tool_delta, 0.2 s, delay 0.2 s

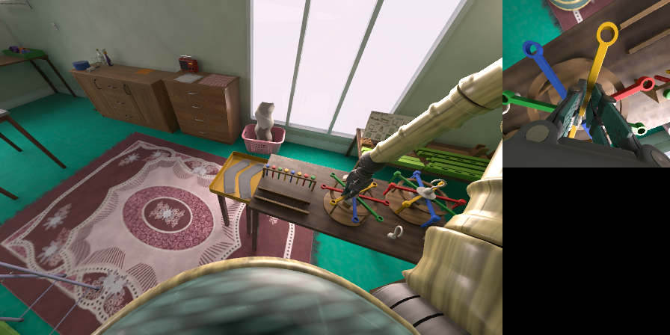R 481 698 487, 0 100 1, -42 -1 91, 11. Base. Head -8 46. Camera 871, 0 72 69, 100 0 0

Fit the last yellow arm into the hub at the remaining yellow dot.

R499501501500500500489 B500500500 E501500
